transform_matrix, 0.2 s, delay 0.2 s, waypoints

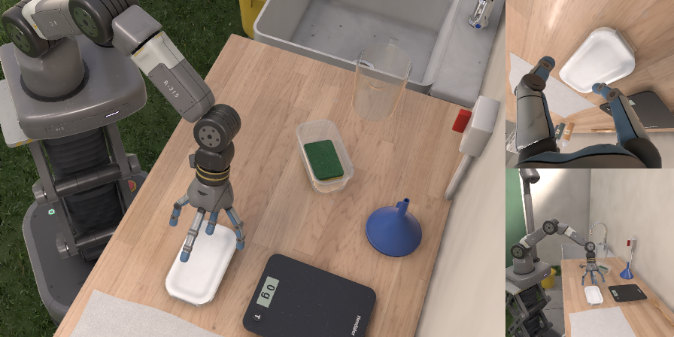R 501 168 93, 31 -23 -92, 71 70 7, 123, tips 0 -68 123, 14 0 127, 0 68 123, -96 0 108. Camera 1084 -30 1224, -50 25 -83, 39 92 3
matrix: -0.630 0.711 0.312 0.501 0.677 0.700 -0.227 0.168 -0.380 0.068 -0.922 0.093; gripper: 0.123; thumb: 0.000 -0.068 0.123; index: 0.014 0.000 0.127; middle: 0.000 0.068 0.123; ring: -0.096 0.000 0.108

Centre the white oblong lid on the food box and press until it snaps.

matrix: -0.635 0.700 0.328 0.501 0.662 0.711 -0.236 0.166 -0.398 0.067 -0.915 0.088; gripper: 0.122; index: 0.002 0.000 0.121; ring: -0.095 0.000 0.110
